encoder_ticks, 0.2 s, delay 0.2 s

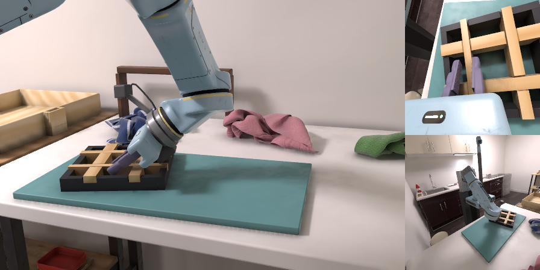R joints 51 59 32 89 -144 -90 -110, 504 -153 40, -26 75 -61, 95 32 -1, 21. Torso joints 499. Camera -95 -532 294, 90 33 -29, 34 -94 -3
2625,2725,2417,3059,407,1024,793,21,499

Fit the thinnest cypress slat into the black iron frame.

2625,2709,2421,3058,420,1005,808,21,499
